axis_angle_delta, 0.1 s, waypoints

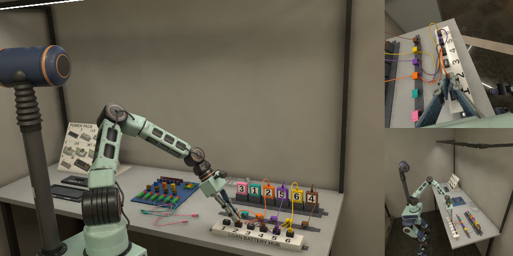R 528 -143 922, 14 -57 -81, -98 -22 -1, 6. Base. Camera -588 -906 1644, 73 63 -26, 64 -77 -6

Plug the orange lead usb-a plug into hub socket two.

position: 0.0 0.0 -0.3; rotation: 0.87 0.49 0.02 0.7; gripper: 0.0
base: 0.1 0.0 0.0
